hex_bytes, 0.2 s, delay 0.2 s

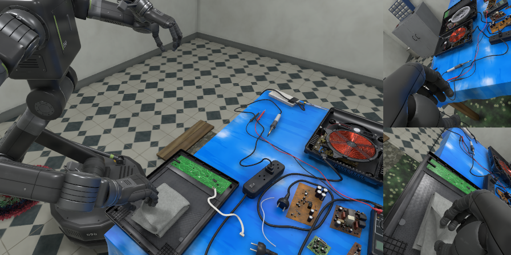R -149 594 402, 7 99 7, 70 -10 70, 23, tips 15 27 124, 21 66 126, 4 66 125, -13 66 122, -27 68 110. L -86 341 887, 17 98 -5, -96 17 24, 28, tips 15 -25 124, 21 -68 125, 4 -68 125, -12 -69 122, -28 -71 109. Camera 667, 0 63 78, 100 0 0

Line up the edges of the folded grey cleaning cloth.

7F5806803800800800C178008008008008008008008008008008008008008008007FE7F5807800800800B47800800800800800800800800800800800800800800800
